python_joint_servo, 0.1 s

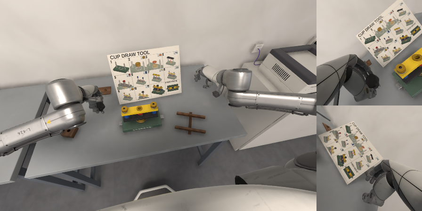R joints 27 78 -57 121 5 -36 64, 609 -346 1041, 36 -8 -93, 87 40 30, 36, tips 14 24 134, 26 76 136, 7 77 135, -11 43 72. L joints 39 54 -56 134 26 -87 73, 553 182 1047, 0 1 -100, -100 7 0, 38, tips 14 -22 134, 25 -77 135, 7 -75 135, -11 -47 60. Torso joints 864. Base. Camera 128 -15 1554, 59 -12 -80, -20 -98 0
right.servo_j([0.473, 1.365, -0.991, 2.107, 0.086, -0.632, 1.110])
right.gripper.move(0.036)
right.move_thumb(0.014, 0.024, 0.134)
right.move_index(0.026, 0.076, 0.136)
right.move_middle(0.007, 0.077, 0.135)
right.move_ring(-0.011, 0.043, 0.072)
left.servo_j([0.678, 0.943, -0.978, 2.334, 0.458, -1.514, 1.277])
left.gripper.move(0.038)
left.move_thumb(0.014, -0.022, 0.134)
left.move_index(0.025, -0.077, 0.135)
left.move_middle(0.007, -0.075, 0.135)
left.move_ring(-0.011, -0.047, 0.060)
torso.move(0.864)
base.move(0.000, 0.000, 0.000)

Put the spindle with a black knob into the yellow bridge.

right.servo_j([0.473, 1.366, -0.990, 2.107, 0.087, -0.631, 1.111])
right.move_index(0.026, 0.077, 0.136)
right.move_ring(-0.011, 0.044, 0.071)
left.servo_j([0.771, 0.841, -1.001, 2.334, 0.498, -1.593, 1.280])
left.gripper.move(0.023)
left.move_thumb(0.016, -0.048, 0.128)
left.move_index(0.024, -0.063, 0.132)
left.move_middle(0.006, -0.065, 0.132)
left.move_ring(-0.011, -0.046, 0.060)
